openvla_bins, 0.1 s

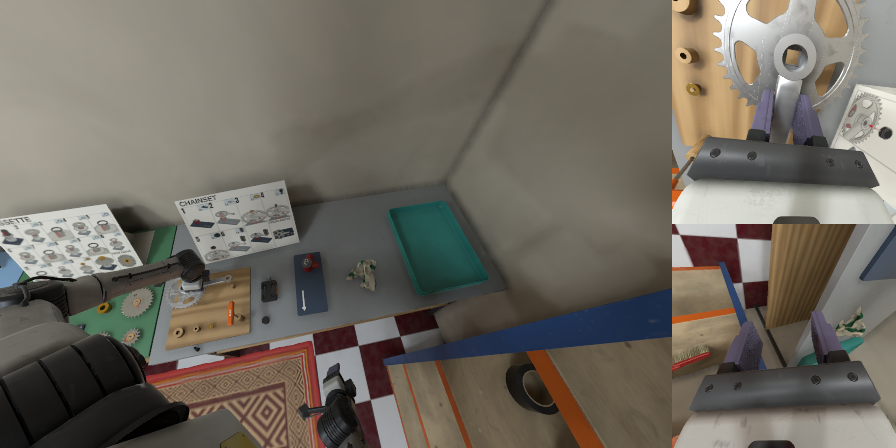R 12 483 710, 5 8 100, -50 -86 9, 60. L -522 229 863, -28 58 76, -20 -82 54, 25. Base. Head 35 57. Camera 949, 0 -54 -84

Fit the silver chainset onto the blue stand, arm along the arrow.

128 128 128 128 128 128 162 145 122 124 144 140 143 1 128 128 128 128 128
